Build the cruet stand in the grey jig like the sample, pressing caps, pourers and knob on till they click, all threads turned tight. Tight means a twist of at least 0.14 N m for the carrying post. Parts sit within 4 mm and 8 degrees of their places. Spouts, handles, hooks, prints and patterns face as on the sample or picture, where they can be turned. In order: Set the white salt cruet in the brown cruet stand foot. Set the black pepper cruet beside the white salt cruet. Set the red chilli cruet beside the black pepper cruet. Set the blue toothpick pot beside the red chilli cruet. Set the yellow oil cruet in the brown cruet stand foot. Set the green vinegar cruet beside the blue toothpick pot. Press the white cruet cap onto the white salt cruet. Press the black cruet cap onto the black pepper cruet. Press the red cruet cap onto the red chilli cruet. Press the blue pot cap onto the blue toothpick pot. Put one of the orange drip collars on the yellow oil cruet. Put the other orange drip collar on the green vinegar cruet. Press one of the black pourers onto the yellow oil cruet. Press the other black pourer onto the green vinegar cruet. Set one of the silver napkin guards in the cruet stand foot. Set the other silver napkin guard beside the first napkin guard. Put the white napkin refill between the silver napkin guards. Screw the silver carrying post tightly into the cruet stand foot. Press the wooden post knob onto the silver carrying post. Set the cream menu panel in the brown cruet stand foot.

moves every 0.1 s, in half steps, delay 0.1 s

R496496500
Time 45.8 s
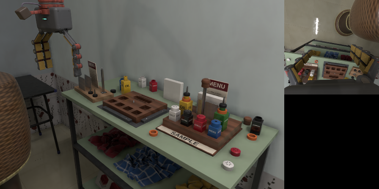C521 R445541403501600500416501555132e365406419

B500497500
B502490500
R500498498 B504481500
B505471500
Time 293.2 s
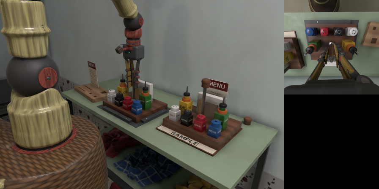C521 R495579491500600500427500568017e453442422

R500498496500500500494
R500498496500500500494
R500498496500500500494
hold
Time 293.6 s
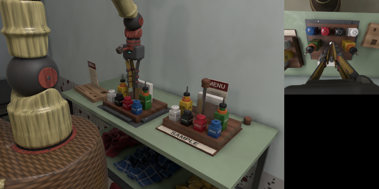C521 R495579490500600500426500567011e453442422

R500498498500506500500
R500498498500534500500
R500496498502564500500
R500496498502588500500
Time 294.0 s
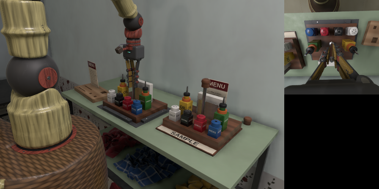C521 R495579490500600500433500574011e453442422

R500496498500600500500
R500496498500604500500
R500496498500606500500
R500496498500606500500
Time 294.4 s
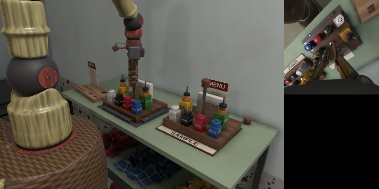C521 R495579490500600500497500600011e453442422

R500496498500606500500
R500496498500606500500
R500496498500604500500
R500496498500592500500
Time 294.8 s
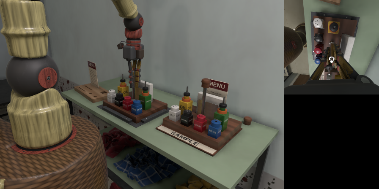C521 R495579490500600501575500566011e453442422

R500496498500576500500
R500496498498554500500
R502496498498536500500
R502496498500520500500
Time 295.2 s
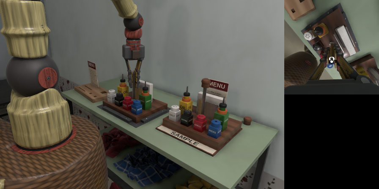C521 R495579490500600501597500524011e453442422

R502496498500512500500
hold
hold
R502496498500522500500
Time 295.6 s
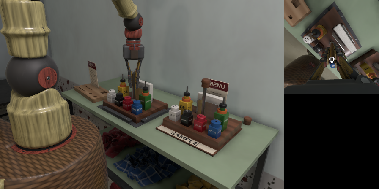C521 R495579490500600500599500514011e453442422

R502496498500542500500
R502496498500538500500
R502496498500522500500
hold
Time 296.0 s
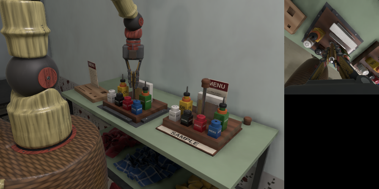C521 R495579490500600500600500491011e453442422

hold
R502496498500524500500
R502496498500544500500
R502496496500540500500
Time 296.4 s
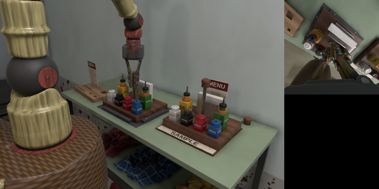C521 R495579491500600500599500484011e453442422

R502496496500524500500
hold
R502496496500504500500
hold
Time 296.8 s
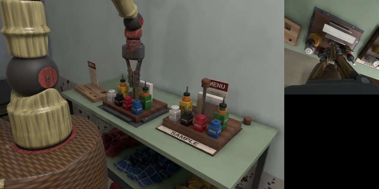C521 R495579491500600500594500465011e453442422

hold
R502496496500502500514
hold
hold
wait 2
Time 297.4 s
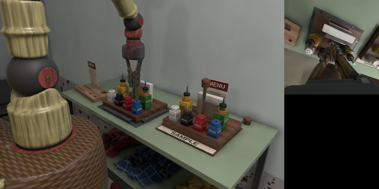C521 R495579490500600500593500464016e453442422

R498498498
hold
hold
hold
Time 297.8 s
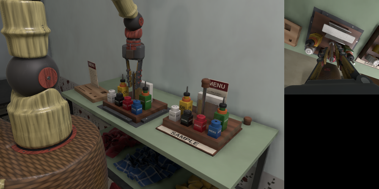C521 R495579491500600500593500464025e453442422

R500478496
R500456496
R500434498
R500426498
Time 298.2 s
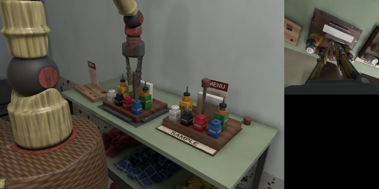C521 R495575490500600500593500464025e451441420

R502422498
R506426496500498500500
R521442485500488500500
R539460471500476498500
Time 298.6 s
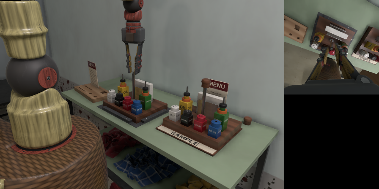C521 R495560490500600501593500464025e447437413

R555470460502468498500
R566472456502464498525
R570474454500462498500
R572476456500462496500
